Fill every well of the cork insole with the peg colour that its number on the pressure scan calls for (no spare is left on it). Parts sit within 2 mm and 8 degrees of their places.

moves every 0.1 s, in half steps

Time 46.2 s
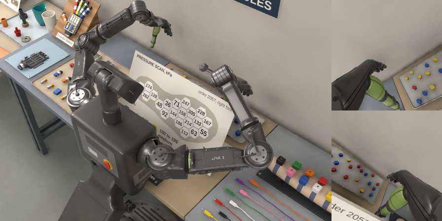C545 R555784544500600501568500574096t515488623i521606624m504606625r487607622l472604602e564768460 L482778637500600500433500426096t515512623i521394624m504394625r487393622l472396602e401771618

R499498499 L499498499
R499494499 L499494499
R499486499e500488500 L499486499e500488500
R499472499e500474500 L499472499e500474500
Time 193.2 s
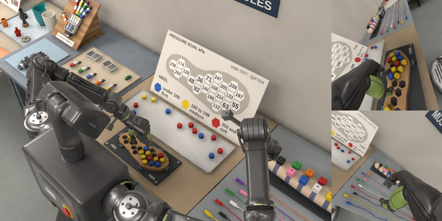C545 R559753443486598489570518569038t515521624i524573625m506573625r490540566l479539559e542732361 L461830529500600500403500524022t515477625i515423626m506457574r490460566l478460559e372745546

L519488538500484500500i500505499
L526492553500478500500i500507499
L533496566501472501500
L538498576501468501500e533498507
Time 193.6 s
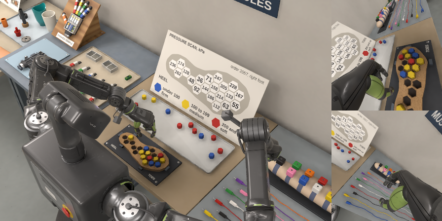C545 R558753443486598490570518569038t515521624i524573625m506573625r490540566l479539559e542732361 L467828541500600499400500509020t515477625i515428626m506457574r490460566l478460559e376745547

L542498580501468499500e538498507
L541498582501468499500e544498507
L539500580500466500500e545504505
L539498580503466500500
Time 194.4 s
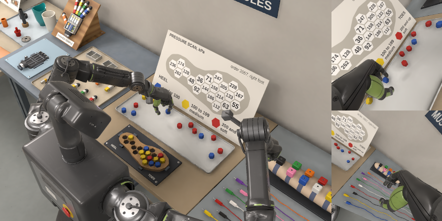C545 R559753443486598490570518569038t515521624i524573625m506573625r490540566l479539559e542732361 L484828573500600499407500463019t515477625i515429626m506457574r490460566l478460559e395748549

L520514545501482501500e547512495
L514516528501488499500
L504510513
hold
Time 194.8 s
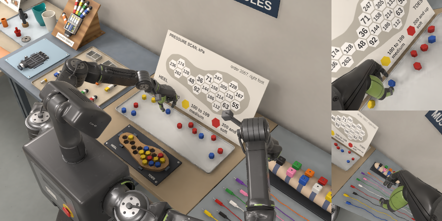C545 R559753443486598490570518569038t515521624i524573625m506573625r490540566l479539559e542732360 L488832582500600499412500452019t515477625i515429626m506457574r490460566l478460559e402750548

hold
L499498499
L499500499t500494500i500506500
L499514499500498500500
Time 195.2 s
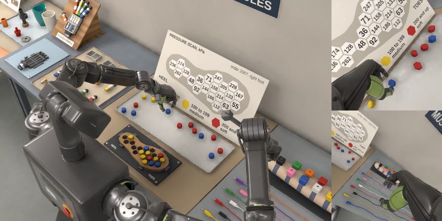C545 R558753443486598490570518569038t515521624i524573625m506573625r490540566l479539559e542732360 L488832582500600500412500452018t515476625i515430626m506457574r490460566l478460559e402751548

L500524500t500494500i500506500
L499518499t500495500i501506500
Lt500495500i501506500
Lt500495500i501506500
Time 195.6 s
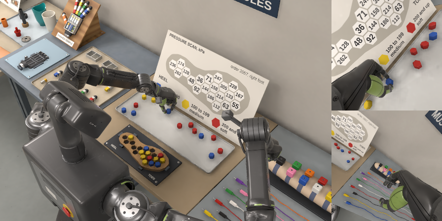C545 R559753443486598490570518569038t515521624i524573625m506573625r490540566l479539559e542732360 L489835582500600500413500451008t515470625i515437626m506457574r490460566l478460559e404753547

Lt500496499i500504499
Lt500495498i500505498m500500498r500499498l501500498
Lm500500497r500500497
Ll501500497
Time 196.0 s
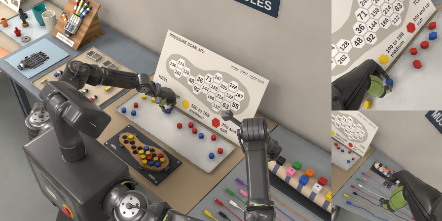C545 R559753443486598490570518569038t515521624i524573625m506573625r490540566l479539559e542732360 L488835582500600500413500451007t515469625i515438626m506456572r490460564l479460558e403753547

L499496499m500500497r500500497
L499484499
L497470497
L491460486500498500500m500500498r500499498l500500499
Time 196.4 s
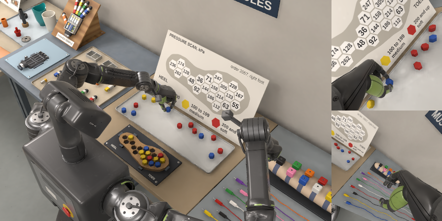C545 R559753443486598490570518569038t515521624i524573625m506573625r490540566l479539559e542732360 L488833582500600500413500451007t515469624i515438626m507456570r490460562l479460556e402751548

L484460470500494500500
L473470451500492500500
L461480431500490500500e459478505
L452490414500488500500
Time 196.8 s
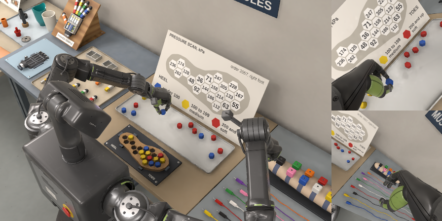C545 R558753443486598490570518569038t515521624i524573625m506573625r490540566l479539559e542732360 L482826570500600500416500445007t515469624i515438626m507456568r490459561l479460555e394745549

L449496406499486501500
L446500400499484501500
L448498402500484500500
L448498402500484500500e473512496
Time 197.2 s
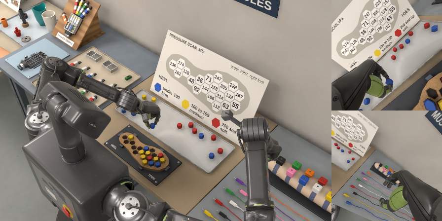C545 R558753443486598490570518569038t515521624i524573625m506573625r490540566l479539559e542732361 L471826549500600501424501436007t515469624i515438626m507456568r490459560l479460555e383748548

L448498402500486500500e480508497
L452500411499488501500
L459502424497488500500
L471506444497492500500
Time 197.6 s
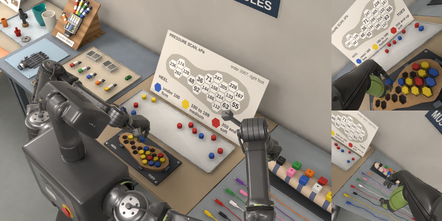C545 R558753443486598490570518569038t515521624i524573625m506573625r490540566l479539559e542732361 L461826531501600500430501429007t515469624i515438626m507456568r490459560l479460555e380751547

L480508463499494501500
L490512482
L496516493
L497516500
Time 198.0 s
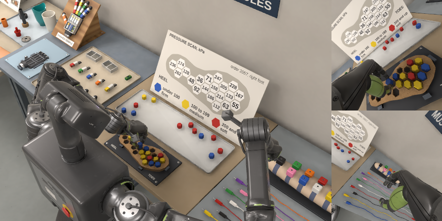C545 R559753443486598490570518569038t515521624i524573625m506573625r490540566l479539559e542732361 L460830528500600500431500427007t515469624i515438626m507456568r490459560l479460555e381754547

L497512500
hold
L499502499
hold
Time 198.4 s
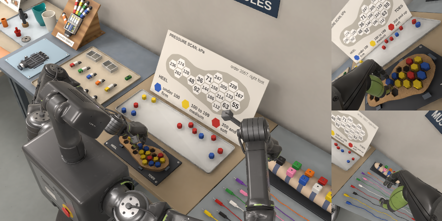C545 R558753443486598490570518569038t515521624i524573625m506573625r490540566l479539559e542732361 L460831528500600500431500427007t515469624i515438626m507456568r490459560l479460555e381755547

hold
hold
L497504500500498500500
L496510499
L496508499501498499500
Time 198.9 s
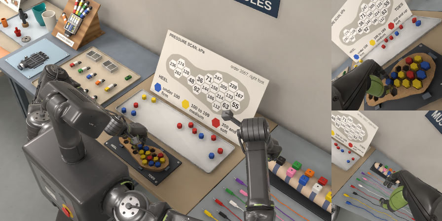C545 R559753443486598490570518569038t515521624i524573625m506573625r490540566l479539559e542732361 L459833528500600500432500427007t515469624i515438626m507456568r490459560l479460555e381756547

hold
hold
Lt501497499i501503499
L500498500500502500500t500499500i500501500
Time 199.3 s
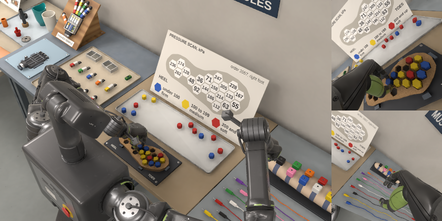C545 R559753443486598490570518569038t515521624i524573625m506573625r490540566l479539559e542732361 L459833528500600500432500426008t515469624i516438626m507456568r490459560l479460555e381756547

Lt500501500i500499500
L499498499t500503500i500497500
Lt500505500i500495500
Lt500508500i500492500m500500502r500500502l500500502
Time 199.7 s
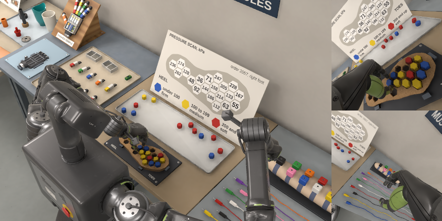C545 R559753443486598490570518569038t515521624i524573625m506573625r490540566l479539559e542732361 L460833528500600500432500427013t515473625i516434626m507456568r490459561l479460555e381756547

Lt500505500i499494500
Lm500499503l500500503
Lm500500502r500500502
Lm500500502r500500502
Lt500494500i500506500m500501503r500501503l501501502
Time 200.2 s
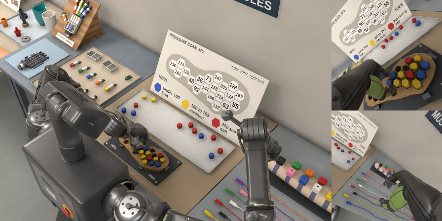C545 R559753443486598490570518569038t515521624i524573625m506573625r490540566l479539559e542732361 L460833528500600500432500427020t515477625i515429626m507456572r490459564l478460558e381756547

L499502501
L497504503i500507500
Lt500495500i501507500
Lt500496500i501507500
